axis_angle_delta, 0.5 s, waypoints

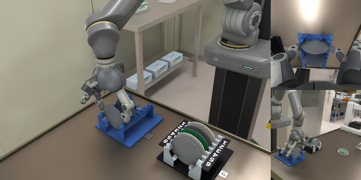R 600 -192 103, 0 0 -100, -2 -100 0, 93, tips 0 -61 176, 30 119 162, 0 55 178, -30 118 162. Camera 1040 309 605, -63 -56 -54, -64 77 -6

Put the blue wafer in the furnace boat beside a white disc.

position: 0.0 0.3 6.0; gripper: 8.9; thumb: 0.0 0.2 0.0; index: 0.0 0.1 -0.2; middle: 0.0 -0.2 0.0; ring: 0.0 0.0 -0.1
